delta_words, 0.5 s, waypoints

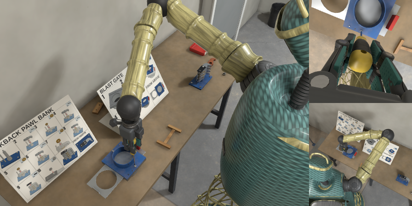R -86 929 622, 0 100 0, 52 0 86, 31. Base. Camera 2028, 0 74 68, 100 0 0

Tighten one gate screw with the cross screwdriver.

R right 2 away 1 ccw 58 tipleft 1 close 21 B500500500
